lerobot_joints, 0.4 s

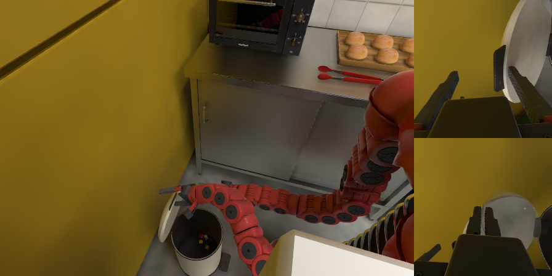R joints 2 -3 -2 23 -8 -2 104, 620 -177 550, 97 -4 -24, -24 16 -96, 6. L joints -61 6 28 20 13 -23 -32, 705 -45 629, 79 -1 -61, -61 -3 -79, 80. Torso joints 462. Camera 406 361 1509, 22 -64 -74, -95 -31 -1
{"right_j1.pos": 1.7, "right_j2.pos": -3.2, "right_j3.pos": -1.8, "right_j4.pos": 23.2, "right_j5.pos": -8.5, "right_j6.pos": -2.4, "right_j7.pos": 103.7, "right_grip.pos": 7, "left_j1.pos": -60.7, "left_j2.pos": 5.8, "left_j3.pos": 28.3, "left_j4.pos": 20.1, "left_j5.pos": 12.7, "left_j6.pos": -23.2, "left_j7.pos": -32.4, "left_grip.pos": 100, "t1.pos": 462.4}

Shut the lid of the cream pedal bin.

{"right_j1.pos": -1.3, "right_j2.pos": -2.4, "right_j3.pos": 4.7, "right_j4.pos": 28.6, "right_j5.pos": -14.6, "right_j6.pos": -13.8, "right_j7.pos": 105.8, "right_grip.pos": 0, "left_j1.pos": -63.4, "left_j2.pos": 5.8, "left_j3.pos": 27.0, "left_j4.pos": 17.7, "left_j5.pos": 10.3, "left_j6.pos": -20.2, "left_j7.pos": -32.6, "left_grip.pos": 100, "t1.pos": 463.5}
